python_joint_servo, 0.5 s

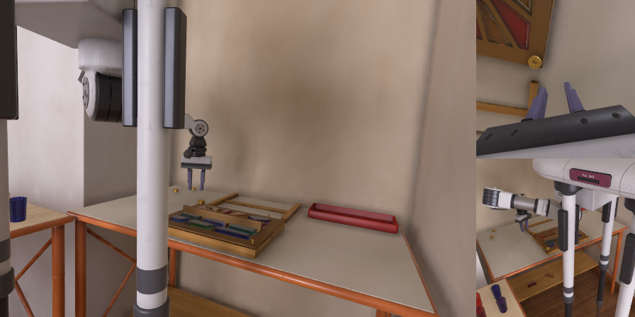R joints -48 106 109 113 83 66 110, 692 -35 80, 1 0 -100, -16 99 0, 34. Torso joints 636. Base. Camera -271 -353 297, 98 16 -10, 17 -98 6
arm.servo_j([-0.842, 1.845, 1.906, 1.978, 1.440, 1.156, 1.918])
arm.gripper.move(0.034)
torso.move(0.636)
base.move(0.000, 0.000, 0.000)

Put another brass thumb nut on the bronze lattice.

arm.servo_j([-0.816, 1.797, 1.939, 1.596, 1.346, 1.201, 1.706])
arm.gripper.move(0.037)
